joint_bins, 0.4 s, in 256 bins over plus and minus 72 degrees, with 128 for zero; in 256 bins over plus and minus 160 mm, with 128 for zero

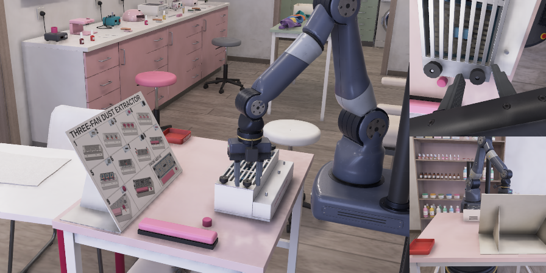R joints -42 26 106 0 48 -75, 332 244 109, 0 -1 -100, -89 -45 0, 46. Torso joints 505. Base. Camera -3 1469 718, 33 -87 -35, -93 -36 2

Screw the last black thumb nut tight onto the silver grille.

128 128 128 128 128 72 35 128 128 128 128
